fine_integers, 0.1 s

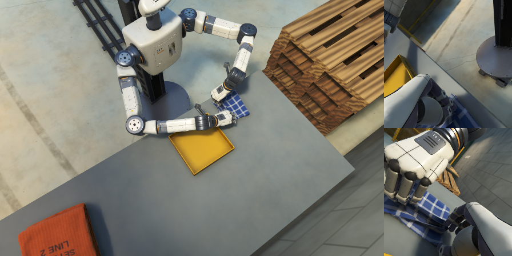R 611 10 839, 12 35 -93, 28 88 37, 33, tips 15 24 124, 20 75 125, 4 70 125, -13 69 122, -28 72 109. L 485 76 838, 9 18 -98, 43 88 20, 0, tips 11 -45 123, 21 -45 124, 4 -49 127, -13 -47 122, -27 -49 109. Base. Camera 878 -531 2006, -28 29 -91, 68 73 2
61055,1037,83874,4658,29905,5779,3318,1521,2413,12415,1987,7474,12454,421,6989,12547,-1260,6944,12209,-2772,7212,10942,48491,7643,83815,6881,30040,3047,0,1131,-4510,12283,2092,-4482,12370,350,-4950,12711,-1264,-4700,12166,-2723,-4891,10942,0,0,0

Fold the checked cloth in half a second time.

60809,903,84694,4637,29767,6239,3183,1517,2432,12415,2087,7174,12454,421,6895,12545,-1257,6952,12206,-2706,7163,10870,48568,8074,84291,6425,30483,1671,0,1715,-5915,11772,1988,-3943,12153,485,-4147,12326,-1263,-4718,12164,-2728,-4908,10939,0,1,0
